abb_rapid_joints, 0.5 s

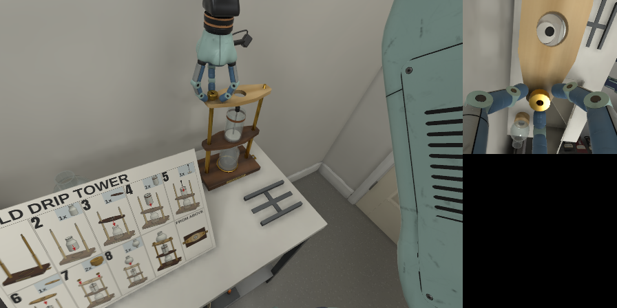R joints 6 29 77 1 67 -166, 555 -61 341, 0 0 -100, -94 35 0, 36, tips 0 -26 146, 22 13 147, -23 13 147. Torso joints 285. Base. Camera 118 194 657, 54 -43 -72, -51 -85 13
MoveAbsJ [6.3,28.5,77.3,1.0,67.1,-166.4], vmax, fine, tool0;
g_MoveTo 35.7;
Set_thumb [0.0,-25.8,146.4];
Set_index [22.0,13.1,146.8];
Set_middle [-22.7,12.7,146.7];
Set_torso [285.0];
Set_base [0.0,0.0,0.0];

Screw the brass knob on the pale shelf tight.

MoveAbsJ [6.4,28.5,77.4,1.1,67.1,-147.2], vmax, fine, tool0;
g_MoveTo 9.9;
Set_thumb [0.0,-20.1,145.4];
Set_index [14.9,8.6,145.0];
Set_middle [-15.9,9.3,145.0];
Set_base [0.0,0.1,0.0];
